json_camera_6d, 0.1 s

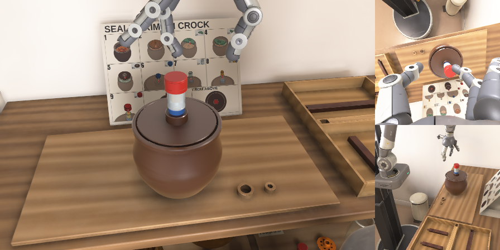R 28 -129 503, -4 86 50, -99 -9 7, 70, tips 0 -47 176, 30 123 159, 0 46 178, -30 124 157. Base. Camera 1444, 0 -79 -61
{"arm": {"position": [0.028, -0.129, 0.503], "rotation": [-0.103, 0.494, -0.863, -0.994, -0.088, 0.069], "gripper": 0.070, "thumb": [0.000, -0.047, 0.176], "index": [0.030, 0.123, 0.159], "middle": [0.000, 0.046, 0.178], "ring": [-0.030, 0.124, 0.157]}, "base": [0.000, 0.000, 0.000]}

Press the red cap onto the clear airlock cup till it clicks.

{"arm": {"position": [0.031, -0.128, 0.501], "rotation": [-0.105, 0.487, -0.867, -0.994, -0.083, 0.074], "gripper": 0.070, "thumb": [0.000, -0.048, 0.176], "index": [0.030, 0.125, 0.157], "middle": [0.000, 0.046, 0.179], "ring": [-0.030, 0.125, 0.157]}, "base": [0.000, 0.000, 0.000]}
